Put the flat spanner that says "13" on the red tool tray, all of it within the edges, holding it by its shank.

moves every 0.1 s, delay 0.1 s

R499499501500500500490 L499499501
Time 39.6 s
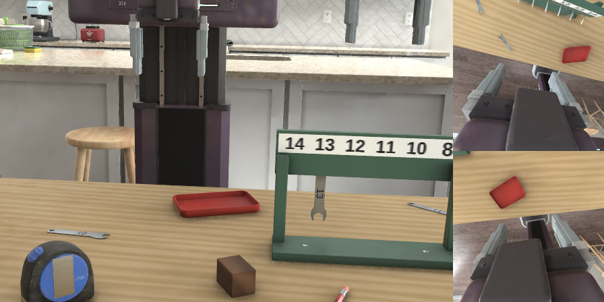C513 R477521472500600499400500499094e456404501 L561507464500600500400500499094e540396503

R505501499498499500500
R513505496496497501482
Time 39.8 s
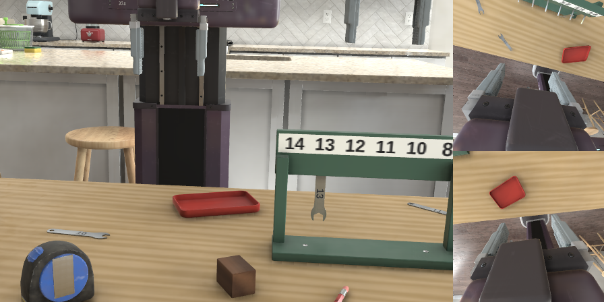C513 R478521472500600499400500499084e457404501 L561507464500600500400500499094e541396503

R524510492492495502500
R533513489488493503491
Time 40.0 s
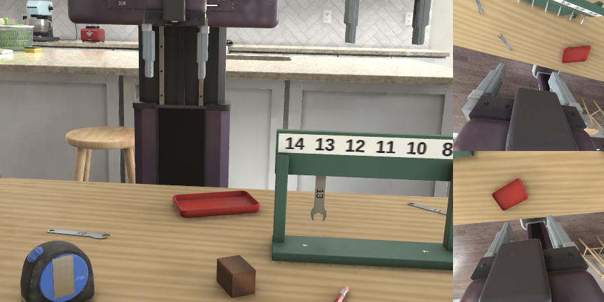C513 R480523471499600496400499497074e459405501 L561507464500600500400500499094e541396503

R540515487484493503500
R544517485482494501490
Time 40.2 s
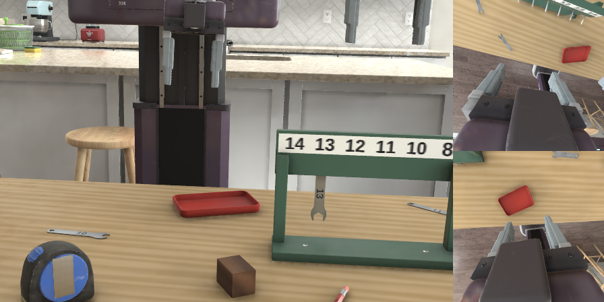C513 R488526468496599486400495492065e464409501 L561507464500600500400500499094e541396503

R544518484481496500500
R543519483480498499490
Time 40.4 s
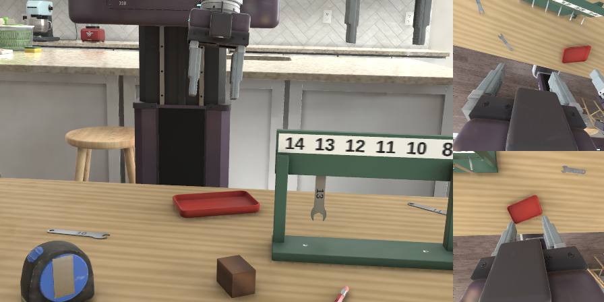C513 R500531463495595470401491489055e474418504 L561507464500600500400500499094e540396503

R543520483479500497500
R542521482479501496500
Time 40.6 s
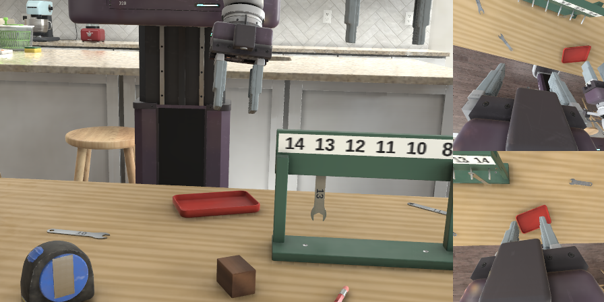C513 R507534459495592460401490489045e476423505 L561507464500600500400500499094e540396503

R531515486484501496500
R514506494e511514502 Le501501501
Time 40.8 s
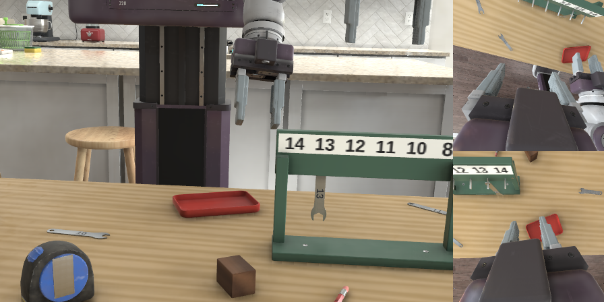C513 R516539455496584446401490493045e483436509 L561507464500600500400500499094e540396503

R503500499e508498497 Le500502500
Re507495496 Le500502500
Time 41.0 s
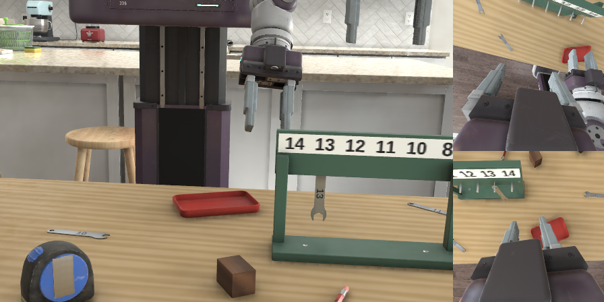C513 R517540454497583445401491493045e485436508 L561507464500600500400500499094e540396503

R507505496496500498497
R524516487489503496500
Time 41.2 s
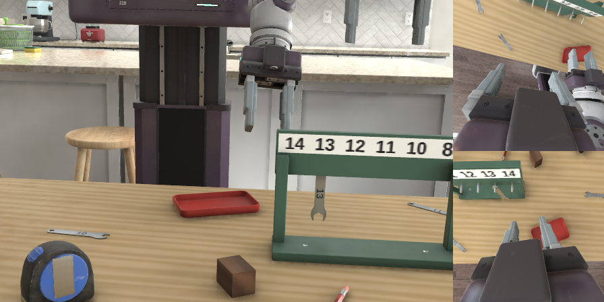C513 R518540453497582443401492493043e486437507 L561506464500600500400500499094e540396503

R534526481484505495500
R535529479483505494500e516565505 Le501500500
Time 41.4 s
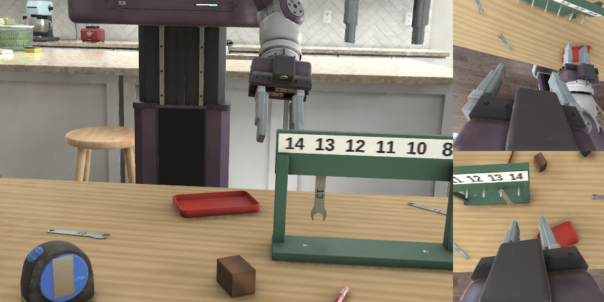C513 R524544450497578437400493496042e488442508 L561506464500600500400500499094e540396503

R528526481486504494500
R519520486490503495500
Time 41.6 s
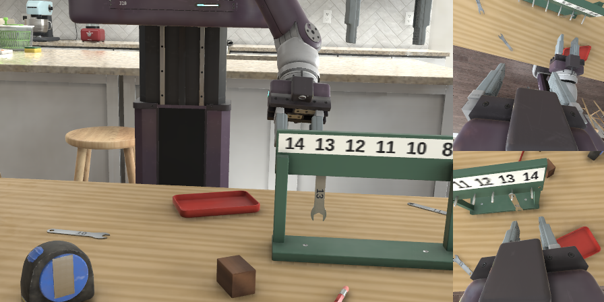C513 R532552444497569427400497502042e492462509 L561507463500600500400500499094e540396503

R511512491494502497500
R504506497497501498500e502517501 Le501500499
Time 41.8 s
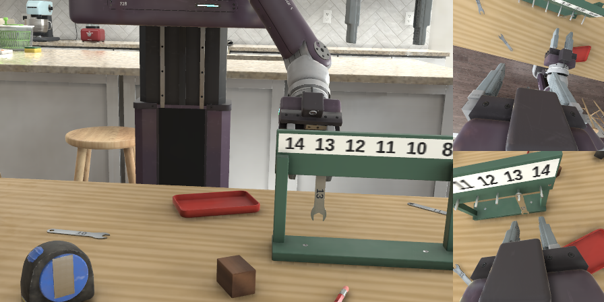C513 R534555442496566425400499504042e492467509 L561507463500600500400500499094e540396503

R501501500498500499500
hold
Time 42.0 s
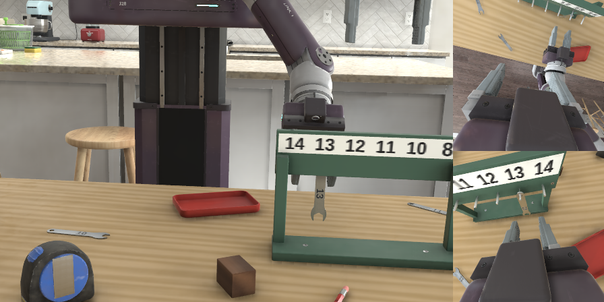C513 R535556442496564424400500505042e493471509 L561507464500600500400500499094e540396503

hold
hold
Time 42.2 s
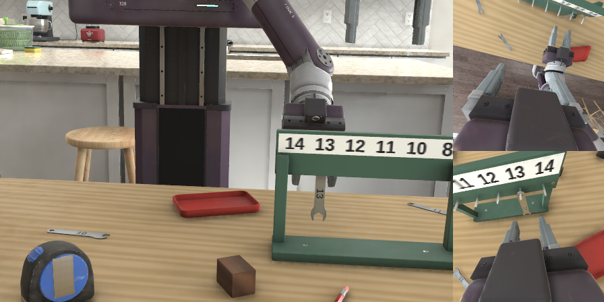C513 R535556441497564423400500504042e493471510 L561507464500600500400500499094e540396503

hold
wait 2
R498498501
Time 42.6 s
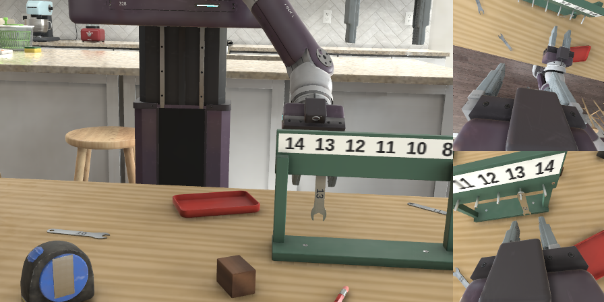C513 R535556441497564423400500504042e493471509 L561507464500600500400500499094e540396503

hold
hold
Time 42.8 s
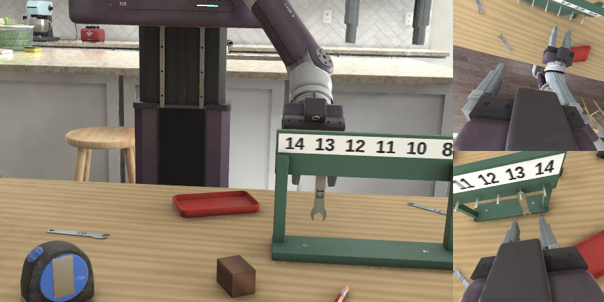C513 R535555441497564423400500504042e493470509 L561507464500600500400500499094e540396503

R498499501
hold
R498499501500500500486
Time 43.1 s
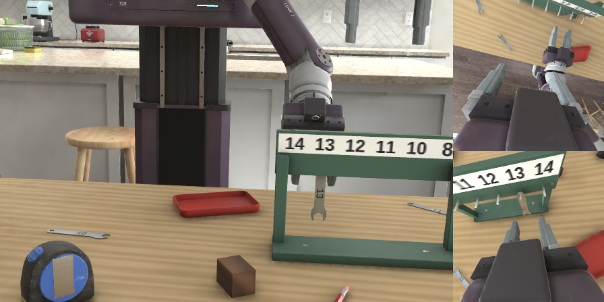C513 R535555442497564423400500504042e493470509 L561507464500600500400500499094e540396503

R499501495500500499500
R501503488
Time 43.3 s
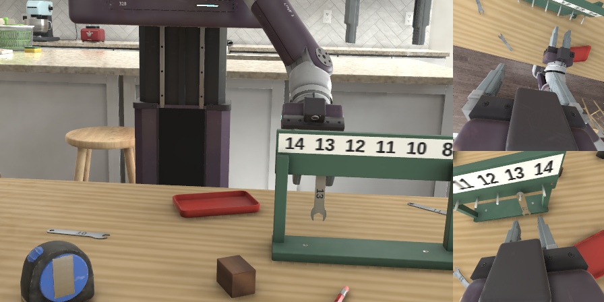C513 R535556441497564423400500504028e492471509 L561507464500600500400500499094e540396503

R501504483500500499500
R501502482
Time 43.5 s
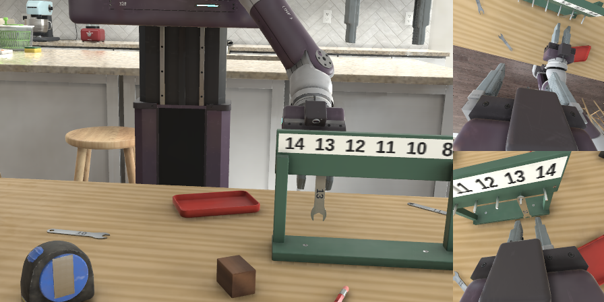C513 R535556438497564424400500504028e492473508 L561507464500600500400500499094e540396503

R500500485
R500499490500499499500
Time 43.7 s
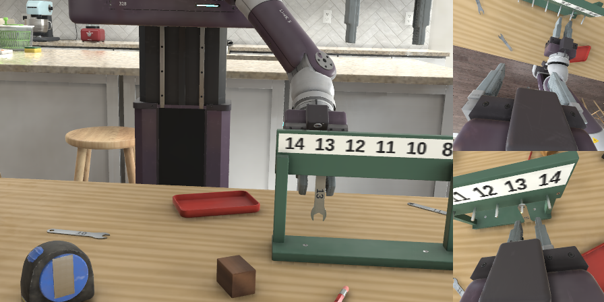C513 R535557434497564424400501505028e490476507 L561507463500600500400500499094e540396503

R500499496
R499499499
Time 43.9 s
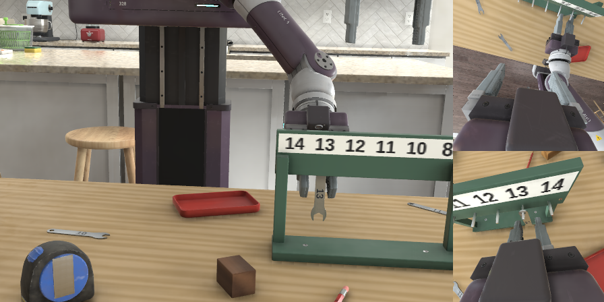C513 R535557432498565424400501504028e489478505 L561507464500600500400500499094e540396503

hold
R498498501499500500472
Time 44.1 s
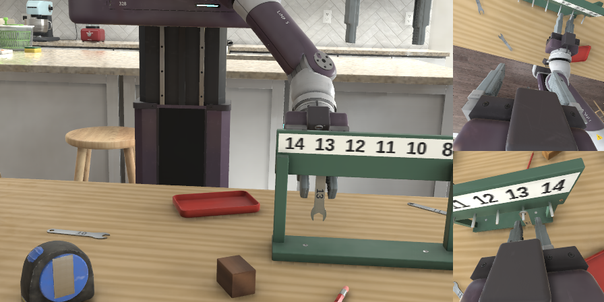C513 R535557432498565424400501504028e489478505 L561507464500600500400500499094e540396503

hold
R499499501
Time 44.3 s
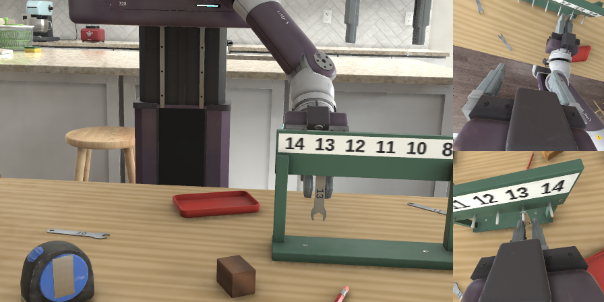C513 R535557432498564423400501504013e489478505 L561507464500600500400500499094e540396503

R499499501
hold
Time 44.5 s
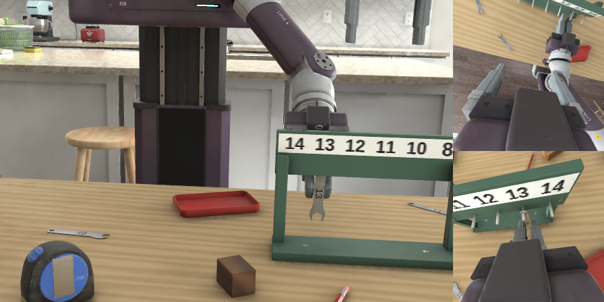C513 R535557432498564423400501504013e489479505 L561507464500600500400500499094e540396503

hold
R499498503
R498497506
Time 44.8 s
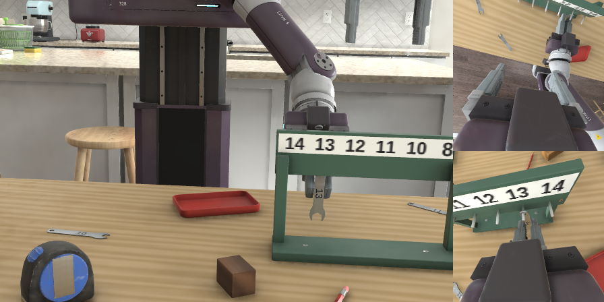C513 R535557432498564423400501504013e489478506 L561507464500600500400500499094e540396503

R498497509
R499497511
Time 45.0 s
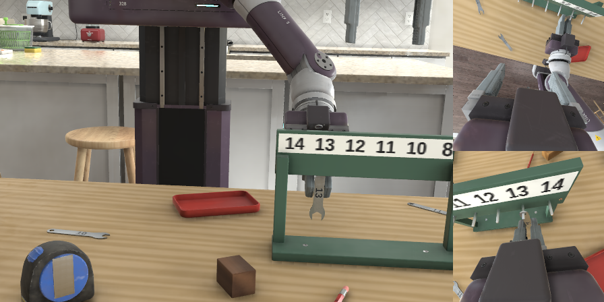C513 R535557433498564423400501504013e490476506 L561507464500600500400500499094e540396503

R499498513
R498497515501500499500
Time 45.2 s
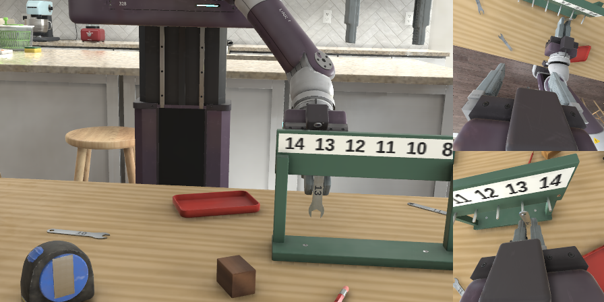C513 R535557435498564423400501504013e491475507 L561507464500600500400500499094e540396503

R494495516506500499500
R490492517511499499500
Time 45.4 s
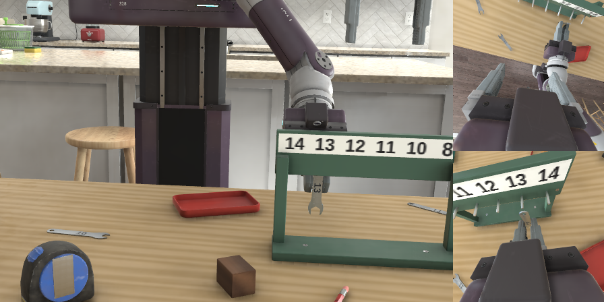C513 R535556439499565424400502503013e492470508 L561507464500600500400500499094e540396503

R485492518515500499500
R481493519518501498500
